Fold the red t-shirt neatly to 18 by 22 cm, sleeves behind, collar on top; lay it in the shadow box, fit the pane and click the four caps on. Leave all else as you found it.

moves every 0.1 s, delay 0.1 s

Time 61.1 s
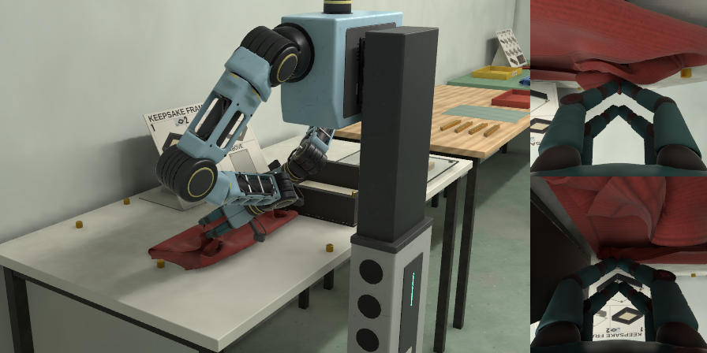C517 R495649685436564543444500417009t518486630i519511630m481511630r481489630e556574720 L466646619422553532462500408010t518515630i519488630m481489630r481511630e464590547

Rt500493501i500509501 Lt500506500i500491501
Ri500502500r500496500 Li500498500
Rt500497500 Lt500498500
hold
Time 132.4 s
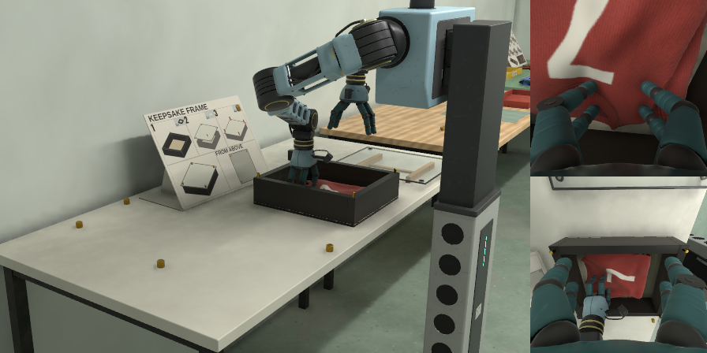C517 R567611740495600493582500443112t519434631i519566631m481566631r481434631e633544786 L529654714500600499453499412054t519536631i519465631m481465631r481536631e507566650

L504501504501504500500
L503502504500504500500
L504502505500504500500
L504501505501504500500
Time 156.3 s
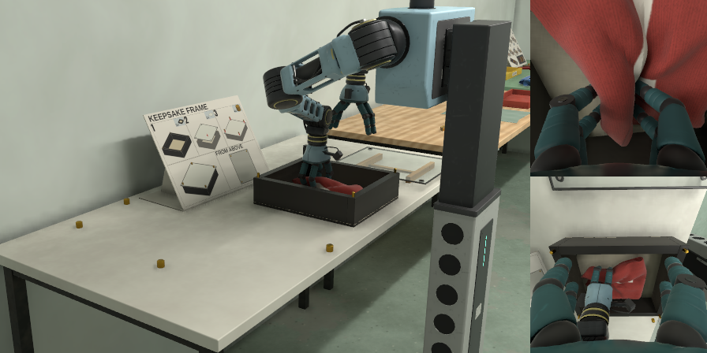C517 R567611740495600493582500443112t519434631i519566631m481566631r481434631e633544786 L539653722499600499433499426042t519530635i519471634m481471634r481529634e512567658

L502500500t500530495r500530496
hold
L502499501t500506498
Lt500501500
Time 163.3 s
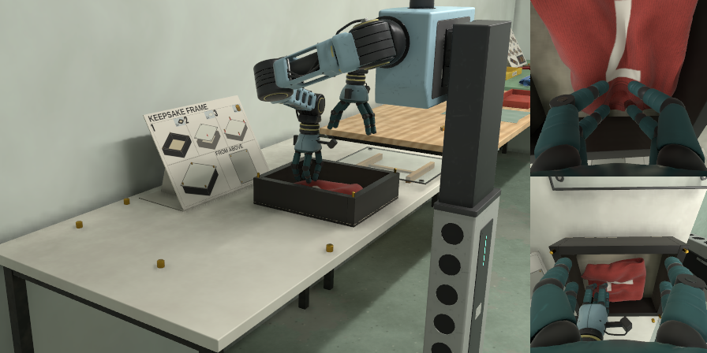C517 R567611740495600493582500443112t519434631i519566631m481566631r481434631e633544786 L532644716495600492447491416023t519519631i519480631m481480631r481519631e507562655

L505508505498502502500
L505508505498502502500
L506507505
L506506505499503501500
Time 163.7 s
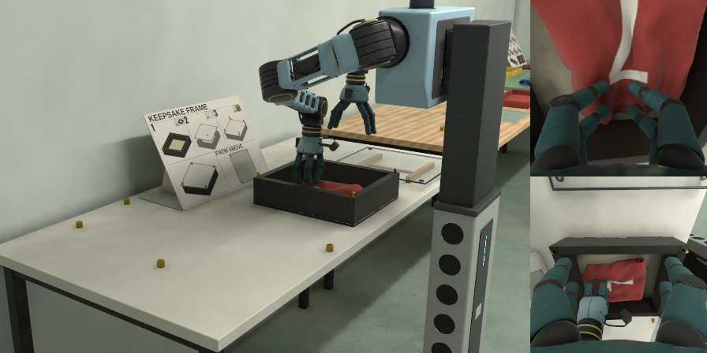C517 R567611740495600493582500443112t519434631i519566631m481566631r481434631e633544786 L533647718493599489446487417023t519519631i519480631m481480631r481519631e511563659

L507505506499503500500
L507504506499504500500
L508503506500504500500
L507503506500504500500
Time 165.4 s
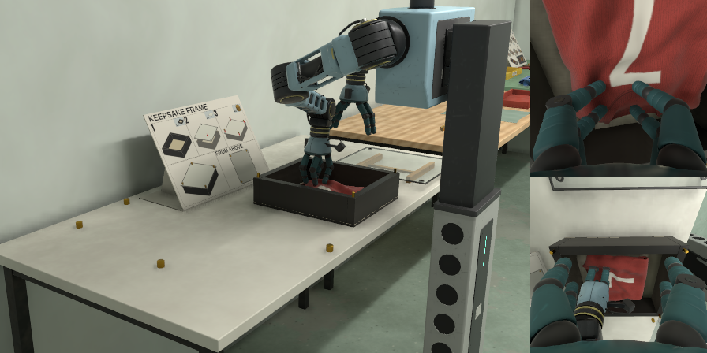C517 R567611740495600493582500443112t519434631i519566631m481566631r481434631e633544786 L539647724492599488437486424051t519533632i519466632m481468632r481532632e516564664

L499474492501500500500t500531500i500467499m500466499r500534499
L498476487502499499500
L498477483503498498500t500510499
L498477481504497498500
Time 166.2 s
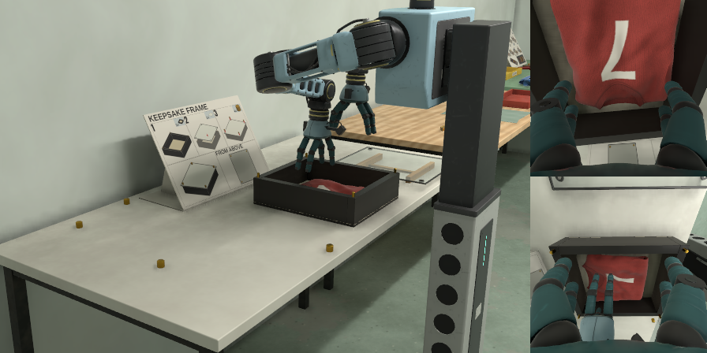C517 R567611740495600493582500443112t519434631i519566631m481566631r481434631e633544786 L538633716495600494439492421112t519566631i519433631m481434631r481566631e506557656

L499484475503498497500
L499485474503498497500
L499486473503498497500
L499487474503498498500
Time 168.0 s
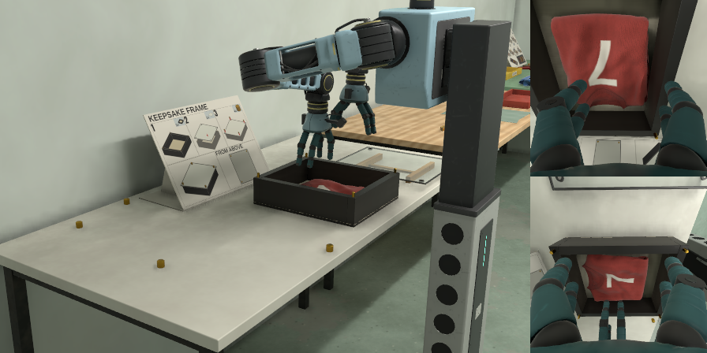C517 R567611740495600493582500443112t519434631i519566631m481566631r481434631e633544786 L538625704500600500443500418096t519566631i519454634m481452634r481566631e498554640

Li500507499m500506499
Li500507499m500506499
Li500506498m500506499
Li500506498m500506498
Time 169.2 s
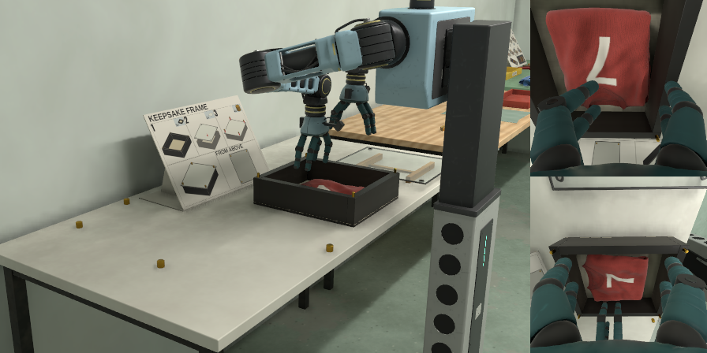C517 R567611740495600493582500443112t519434631i519566631m481566631r481434631e633544786 L535629705500600500444500417083t519566631i519467631m481467631r481566631e498556641

L490524504500498500500
L493525503
L495527501
L496527500501499500500
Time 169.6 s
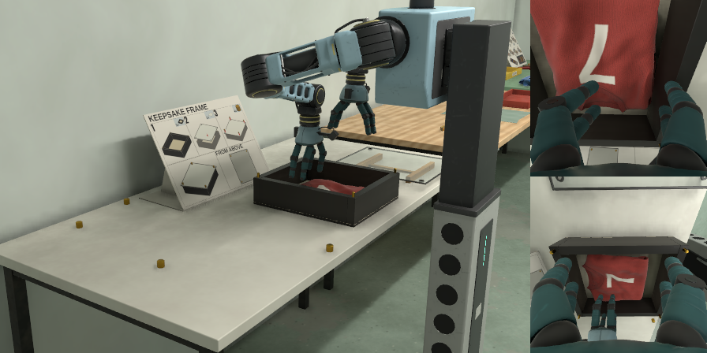C517 R567611740495600493582500443112t519434631i519566631m481566631r481434631e633544786 L532637707500600499445500416082t519566631i519467631m481467631r481566631e500559642

L498526500
L498519500
L500511499
hold
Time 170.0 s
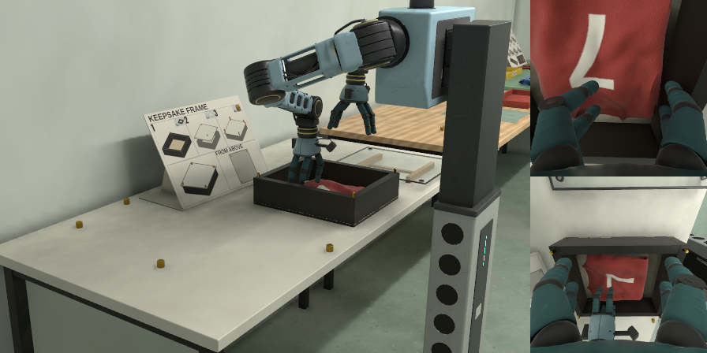C517 R567611740495600493582500443112t519434631i519566631m481566631r481434631e633544786 L531645707500600500446500416082t519566631i519467631m481467631r481566631e501562642

hold
hold
hold
L500501499
L500504499
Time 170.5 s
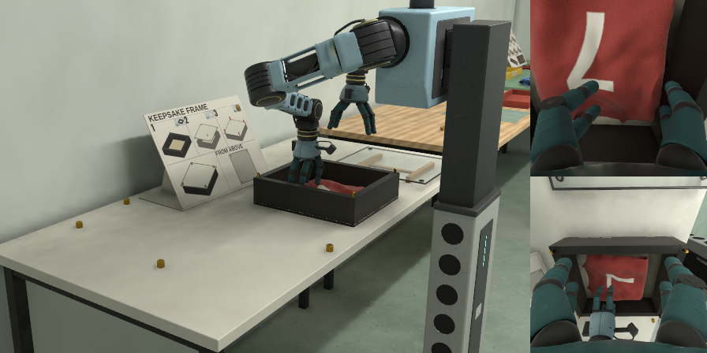C517 R567611740495600493582500443112t519434631i519566631m481566631r481434631e633544786 L531645707500600500446500416082t519566631i519467631m481467631r481566631e501562642

L500506499
L501507499
L501506499
L500506499
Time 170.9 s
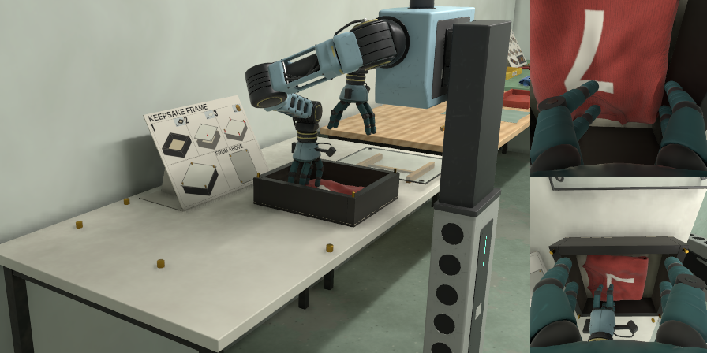C517 R567611740495600493582500443112t519434631i519566631m481566631r481434631e633544786 L531647707500600500446500416082t519566631i519467631m481467631r481566631e502563642

L500506499
L500507499
L500507499501500500500
L501507499
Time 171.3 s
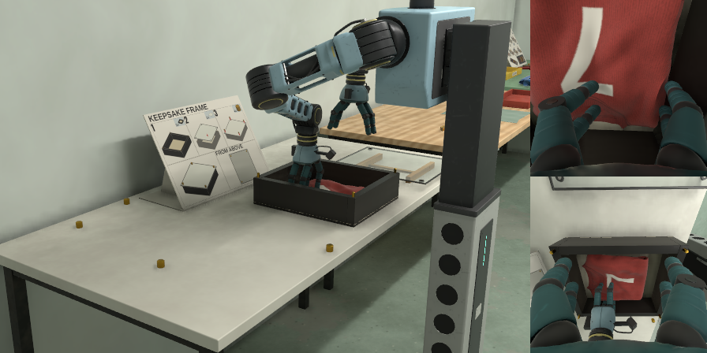C517 R567611740495600493582500443112t519434631i519566631m481566631r481434631e633544786 L531650707500600500446500416082t519566631i519467631m481467631r481566631e502564643

L501507498
L500507498
L500505498
L500504499
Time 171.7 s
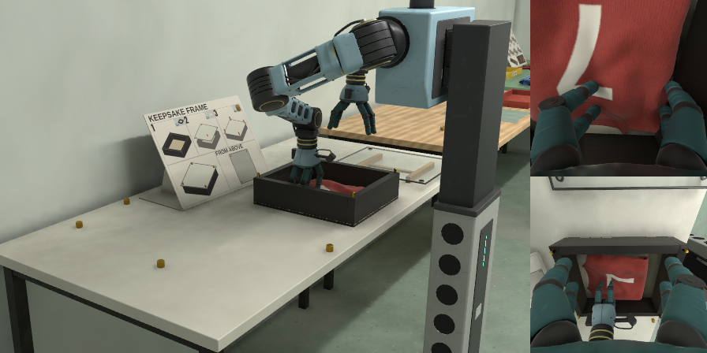C517 R567611740495600493582500443112t519434631i519566631m481566631r481434631e633544786 L531652707500600501446501416082t519566631i519467631m481467631r481566631e503565642

L501503499
L501503499
L501503499
L500503499
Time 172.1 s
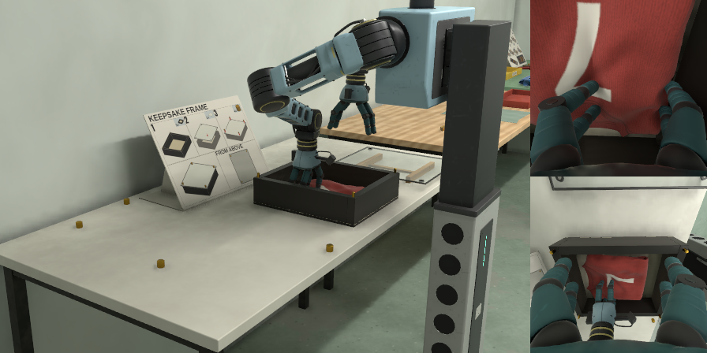C517 R567611740495600493582500443112t519434631i519566631m481566631r481434631e633544786 L531653707500600501446501416082t519566631i519467631m481467631r481566631e503566643

L500503499
hold
L500502499
L500503499
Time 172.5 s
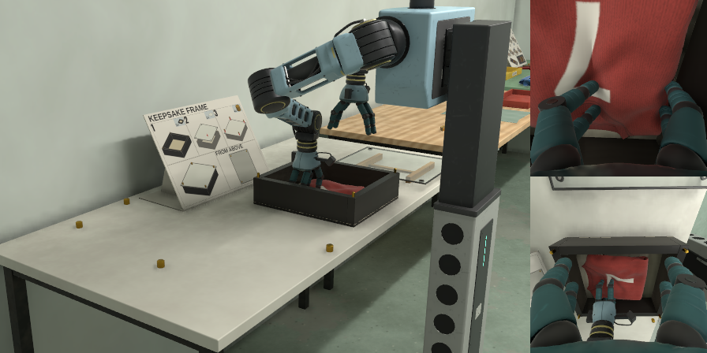C517 R567611740495600493582500443112t519434631i519566631m481566631r481434631e633544786 L531654707500600501446501416082t519566631i519467631m481467631r481566631e503566643

hold
hold
L500499499
hold
hold
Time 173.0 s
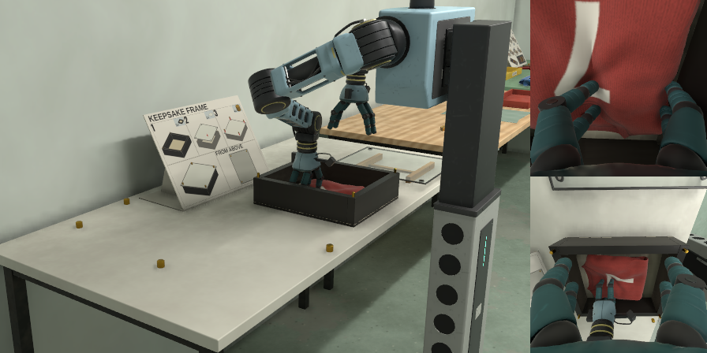C517 R568611740495600493582500443112t519434631i519566631m481566631r481434631e633544786 L531654707500600501446501416083t519566631i519467631m481467631r481567631e504567643

hold
L501500499
hold
Lt500495500r500497500
Lt500488501r500494501
Lt500480503r500486504
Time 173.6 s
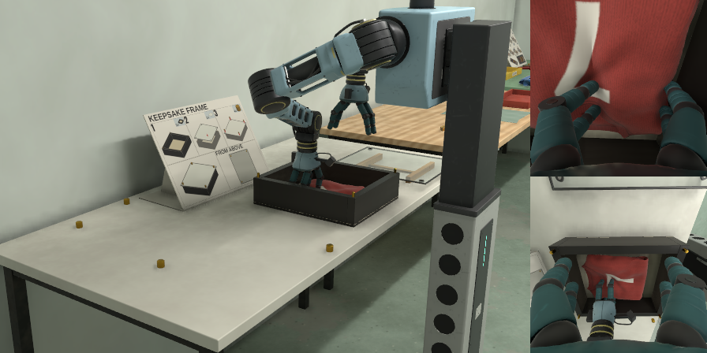C517 R567611740495600493582500443112t519434631i519566631m481566631r481434631e633544786 L531654707500600501446501416077t519561631i519467631m481467631r481565631e504567643

Lt500478502r500485504
Lt500480500r500486503
Lt500485498
Lr500492500
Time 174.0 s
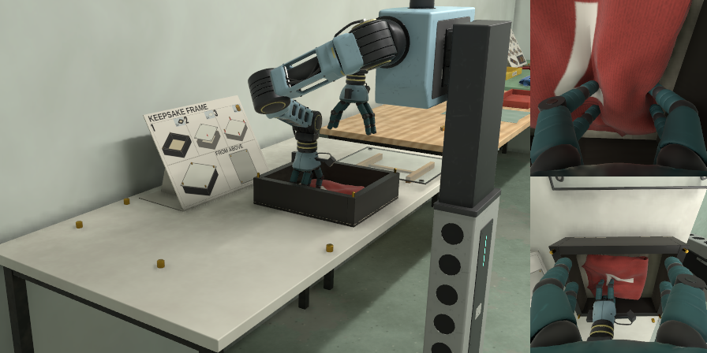C517 R567611740495600493582500443112t519434631i519566631m481566631r481434631e633544786 L531654707500600501446501416053t519537633i519467631m481467631r481551634e504566643

Lr500493500
Lr500493499
Lr500493499
Lr500493499
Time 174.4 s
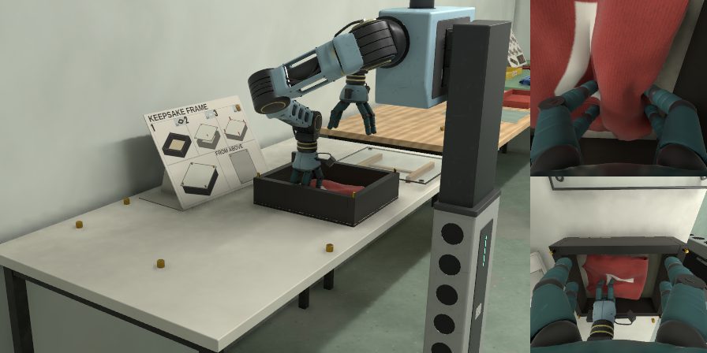C517 R567611740495600493582500443112t519434631i519566631m481566631r481434631e633544786 L531654707500600501446501416050t519533632i519467631m481467631r481544634e504567643

Lr500493499
Lr500493499
Lr500493498
hold
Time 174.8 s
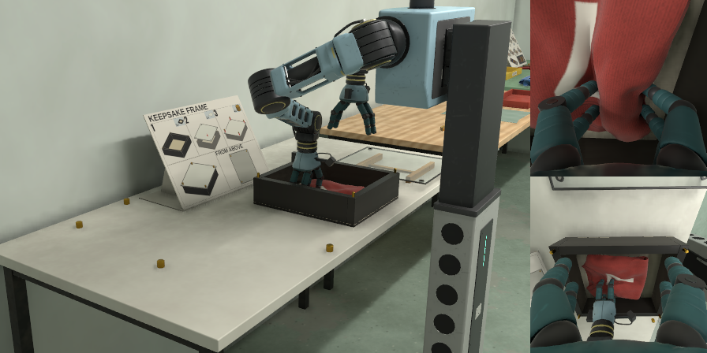C517 R567611740495600493582500443112t519434631i519566631m481566631r481434631e633544786 L531654707500600501446501416049t519533632i519467631m481467631r481536632e504567643

hold
Lt500514500r500516500
Lt500524500r500517500
Lr500515499
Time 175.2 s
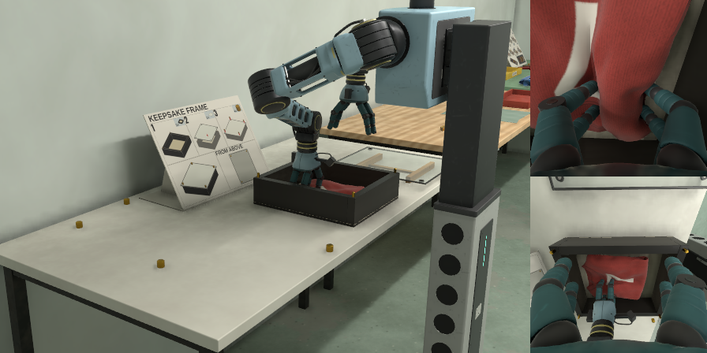C517 R567611740495600493582500443112t519434631i519566631m481566631r481434631e633544786 L531654707500600501446501416057t519540632i519467631m481467631r481541632e504567643

Lt500512499r500511499
Lr500509500
hold
hold
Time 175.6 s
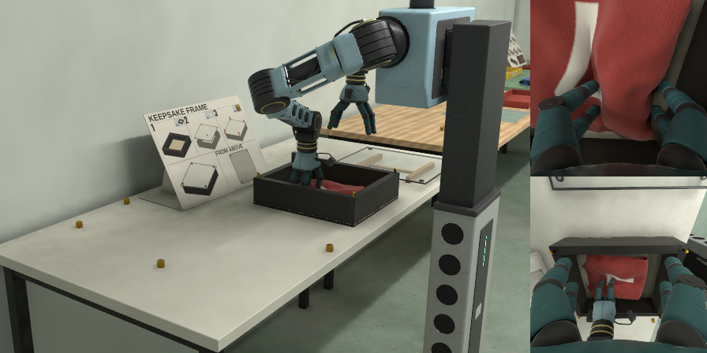C517 R567611740495600493582500443112t519434631i519566631m481566631r481434631e633544786 L531654707500600501446501416074t519557631i519467631m481467631r481556631e504567643

hold
hold
L500493499
L501486499
L501480499
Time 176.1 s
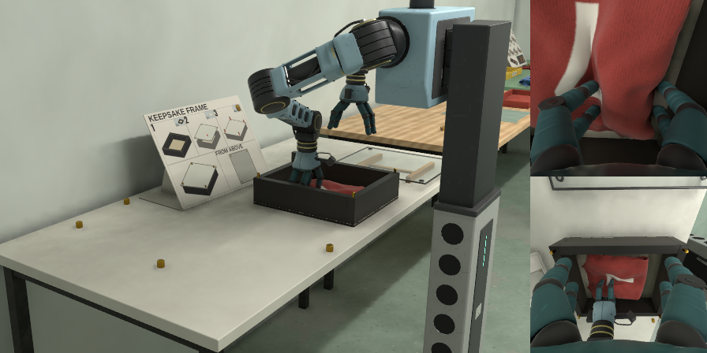C517 R567611740495600493582500443112t519434631i519566631m481566631r481434631e633544786 L531653707500600501446501416074t519557631i519467631m481467631r481557631e503566642

L501478499
L500478500
L501477500
L502475499
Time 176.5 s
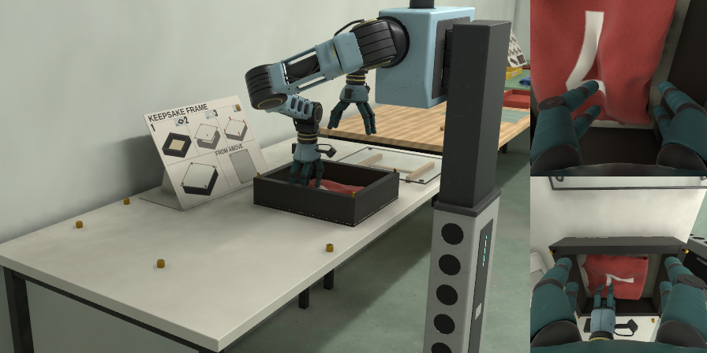C517 R567611740495600493582500443112t519434631i519566631m481566631r481434631e633544786 L531646707500600501446501416074t519557631i519467631m481467631r481557631e501563642

L505472498
L507470497499501500500
L508469497
L511471495499502500500
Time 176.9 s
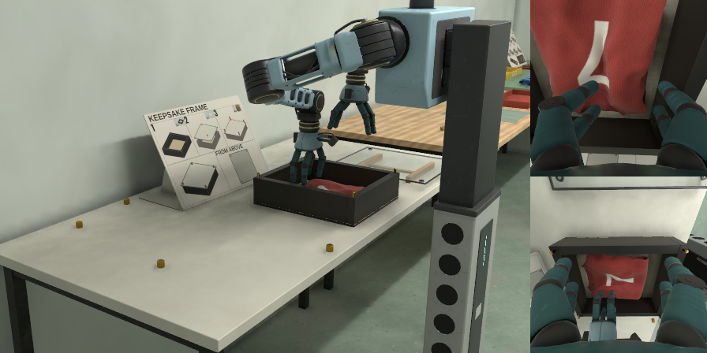C517 R567611740495600493582500443112t519434631i519566631m481566631r481434631e633544786 L533637707500600501446501416074t519557631i519467631m481467631r481557631e500559641

L515473494
L518474494e497487504
L519476493499502500500e498489505
L514483495
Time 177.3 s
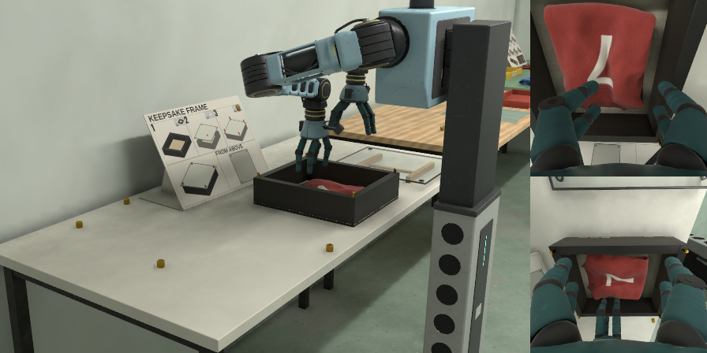C517 R567611740495600493582500443112t519434631i519566631m481566631r481434631e633544786 L538628705500600501444501417074t519557631i519467631m481467631r481557631e499556642

L508490496
L503496498500500500500
hold
hold
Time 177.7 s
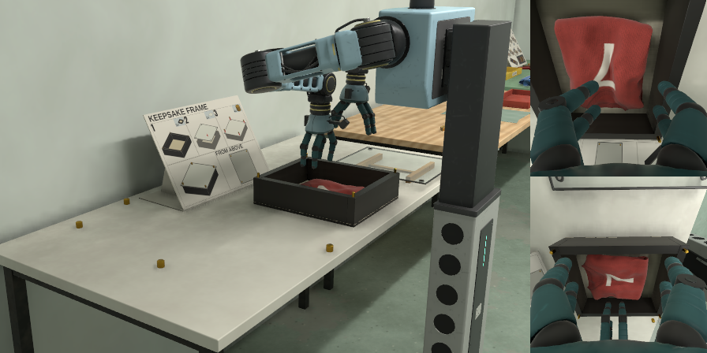C517 R567611740495600493582500443112t519434631i519566631m481566631r481434631e633544786 L540626705500600500444500417074t519557631i519467631m481467631r481557631e499555642

hold
Lt500507500r500503501
Lt500508500
Lt500507500r500504500
Lr500505499
Lr500506499
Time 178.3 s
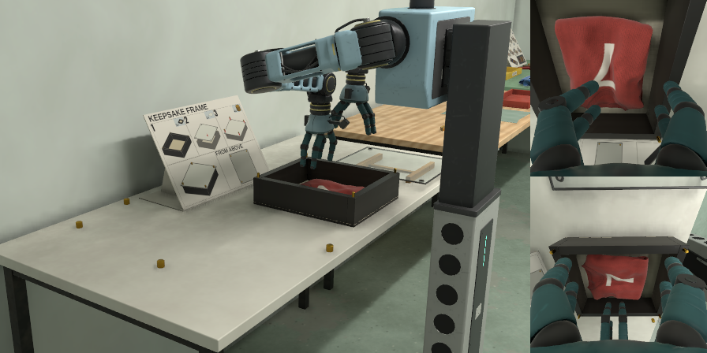C517 R567611740495600493582500443112t519434631i519566631m481566631r481434631e633544786 L540626705500600500444500417082t519566631i519467631m481467631r481561632e499555642

hold
hold
hold
hold
L493505503
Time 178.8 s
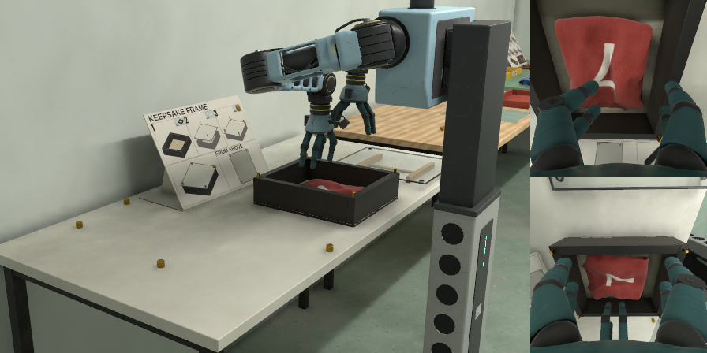C517 R567611740495600493582500443112t519434631i519566631m481566631r481434631e633544786 L540626705500600500444500417083t519566631i519467631m481467631r481567631e499555642

L485511506
L478515509500499500500
L476517510
L475517511
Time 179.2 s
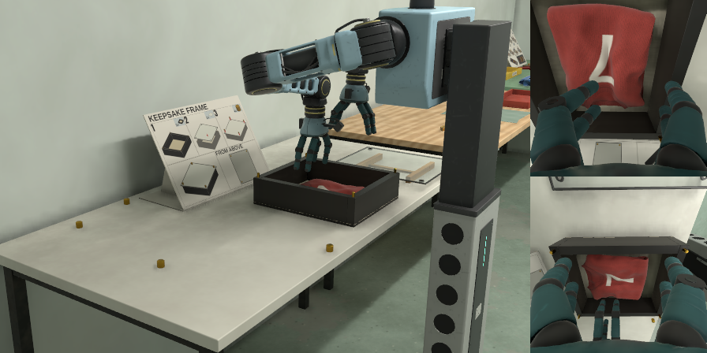C517 R567611740495600493582500443112t519434631i519566631m481566631r481434631e633544786 L534630707500600500444500417083t519566631i519467631m481467631r481567631e499556642

L476518511500499500500
L476519510
L478520509501499501500
L482523508501499501500
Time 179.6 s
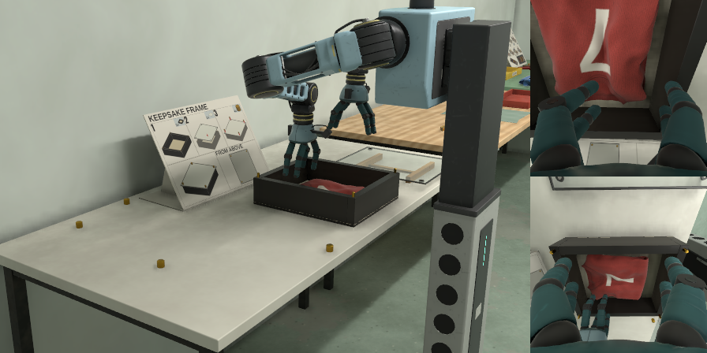C517 R567611740495600493582500443112t519434631i519566631m481566631r481434631e633544786 L527636711501600499445500416083t519566631i519467631m481467631r481567631e500558643

L487527506
L492530503501499500500
L495530500
L498522499
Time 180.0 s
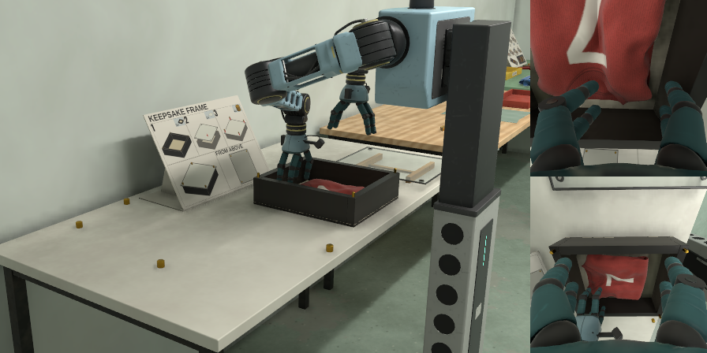C517 R567611740495600493582500443112t519434631i519566631m481566631r481434631e633544786 L523645713501600500446500416083t519566631i519467631m481467631r481567631e502563644

hold
hold
hold
hold
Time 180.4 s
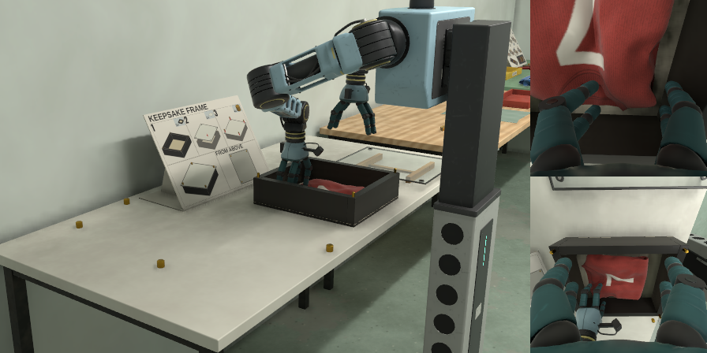C517 R567611740495600493582500443112t519434631i519566631m481566631r481434631e633544786 L523648713500600500446500416083t519566631i519467631m481467631r481567631e503564644

hold
L500500499
L500502499
L500504499
L500505499
L500505499501500500500e501500502
L501505499
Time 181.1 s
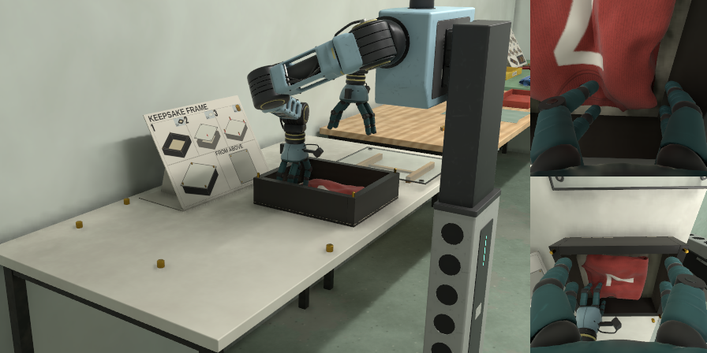C517 R567611740495600493582500443112t519434631i519566631m481566631r481434631e633544786 L523650713500600500446500416083t519566631i519467631m481467631r481567631e503565645

L500505499
L500505499
L500505499
L500505499
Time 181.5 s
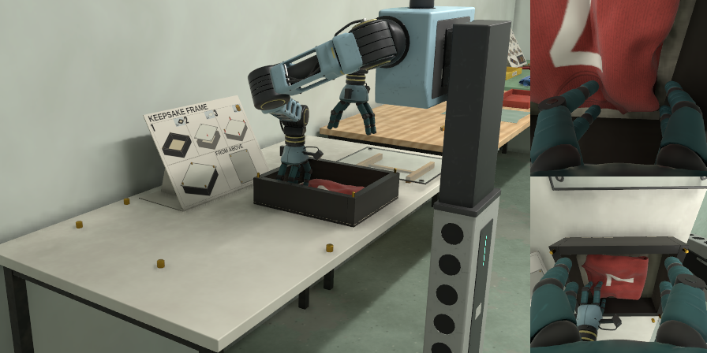C517 R567611740495600493582500443112t519434631i519566631m481566631r481434631e633543786 L523652713500600501446501416083t519566631i519467631m481467631r481567631e504565645

L501505499
L501505499
L501505499
L500505499
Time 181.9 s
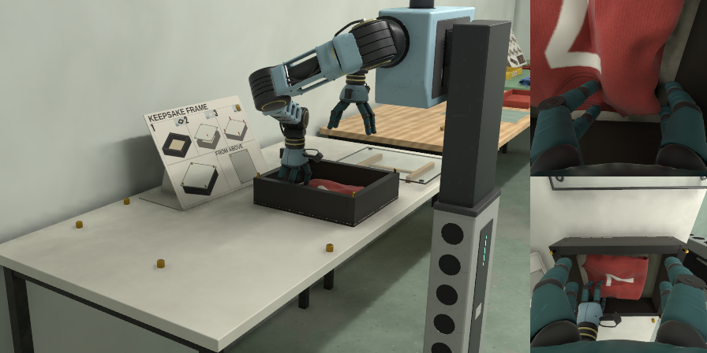C517 R567611740495600493582500443112t519434631i519566631m481566631r481434631e633543786 L523653713500600501446501416083t519566631i519467631m481467631r481567631e504566645

L500504498
hold
L500501498
hold
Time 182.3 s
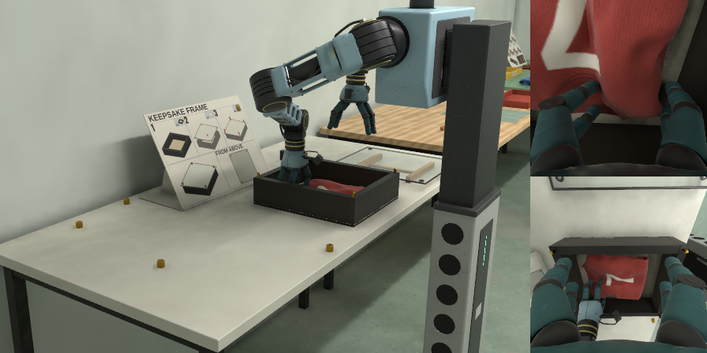C517 R567611740495600493582500443112t519434631i519566631m481566631r481434631e633543786 L523655713500600501446501416083t519566631i519467631m481467631r481567631e505566645

L500500499
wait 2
Lt500493500r500499499
Lt500489501r500491502
Lt500488501r500490503
Lt500486500r500489503
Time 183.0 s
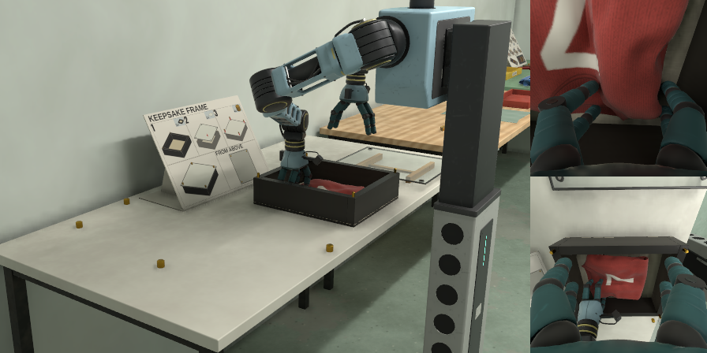C517 R567611740495600493582500443112t519434631i519566631m481566631r481434631e633543786 L522655713500600501446501416074t519558632i519467631m481467631r481562632e505566645

Lt500487499r500491501
Lr500493500
Lr500494500
Lr500493500
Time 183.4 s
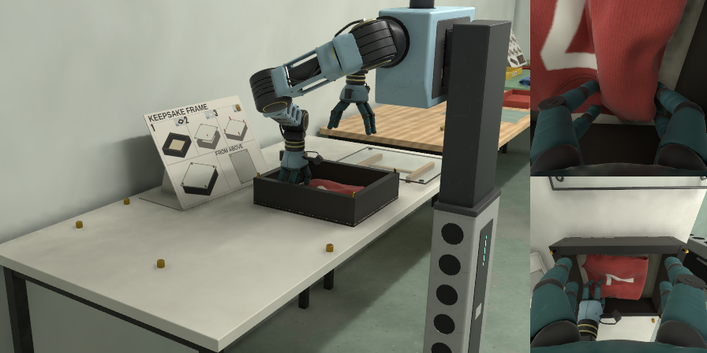C517 R567611740495600493582500443112t519434631i519566631m481566631r481434631e633543786 L522655713500600501446501416060t519544631i519467631m481467631r481552634e505566645

Lr500493500
Lr500493499
Lr500494499
Lr500494499
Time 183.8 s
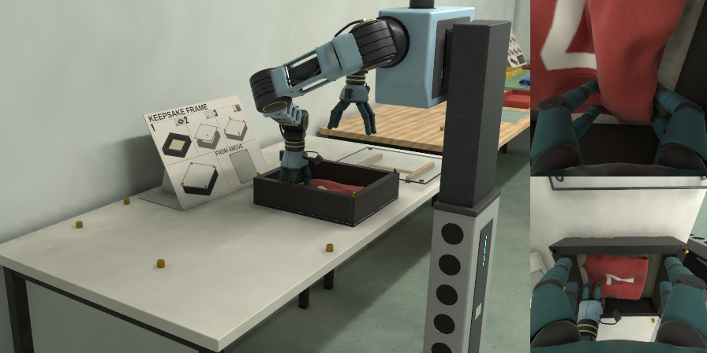C517 R567611740495600493582500443112t519434631i519566631m481566631r481434631e633543786 L522655713500600501446501416060t519543631i519467631m481467631r481544633e505566645

Lr500494498
Lr500494498
hold
Lt500515500r500514499
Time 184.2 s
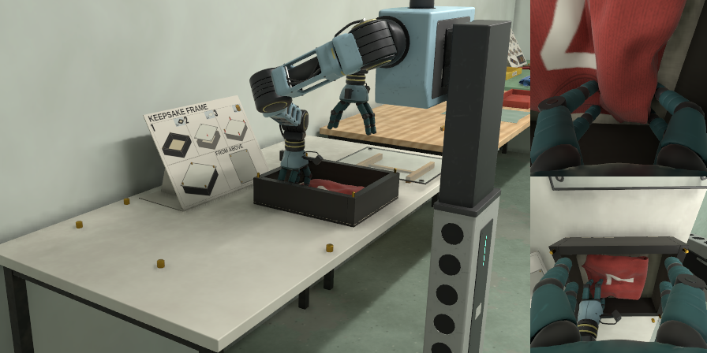C517 R567611740495600493582500443112t519434631i519566631m481566631r481434631e633543786 L522655713500600501446501416060t519543631i519467631m481467631r481537631e505566645

Lr500513500
Lt500515500r500511500
Lr500508501
Lr500507500
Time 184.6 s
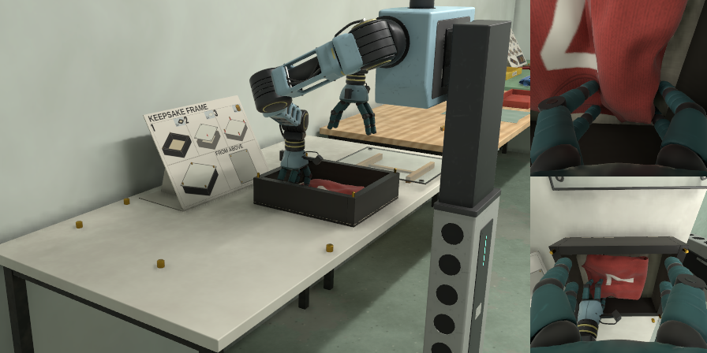C517 R567611740495600493582500443112t519434631i519566631m481566631r481434631e633543786 L522655713500600501446501416076t519560631i519467631m481467631r481549631e505566645

Lr500507500
Lr500507500
Lr500506500
Lr500505500
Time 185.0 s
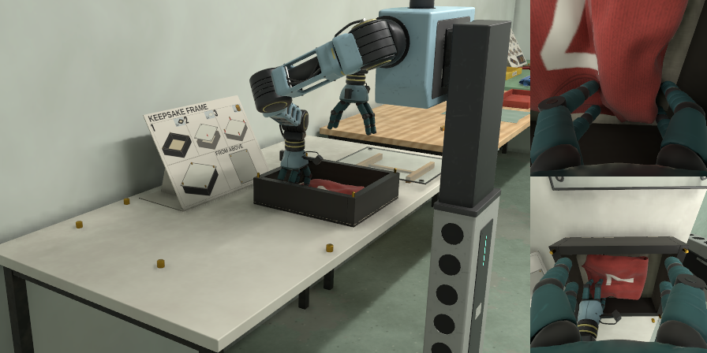C517 R567611740495600493582500443112t519434631i519566631m481566631r481434631e633543786 L522655713500600501446501416078t519562631i519467631m481467631r481558632e505566645

hold
hold
L501493499
L501485499
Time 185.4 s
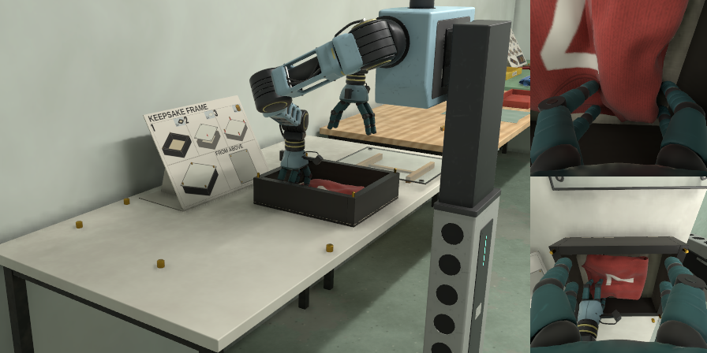C517 R567611740495600493582500443112t519434631i519566631m481566631r481434631e633544786 L523654713500600501446501416078t519562631i519467631m481467631r481561632e504566645

L500479499
L500477499
L500477499
L502476499
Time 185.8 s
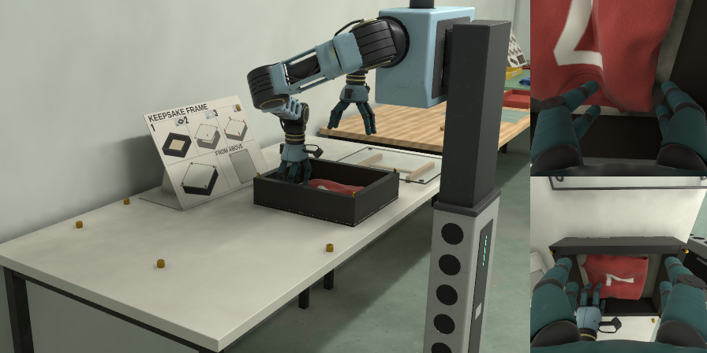C517 R567611740495600493582500443112t519434631i519566631m481566631r481434631e633543786 L523648713500600501446501416078t519562631i519467631m481467631r481561632e503563644

L507473498
L512469497e494485500
L517466496
L519465496499501500500
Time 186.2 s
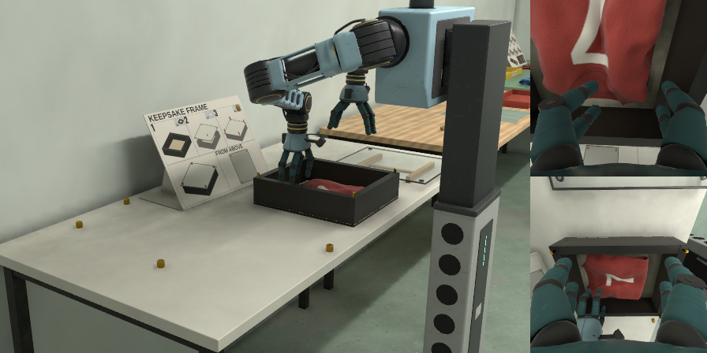C517 R567611740495600493582500443112t519434631i519566631m481566631r481434631e633543786 L525639712500600501446501416078t519562631i519467631m481467631r481561632e501559643

L523468495
L527471494499501500500
L531475493499501500500
L533477493
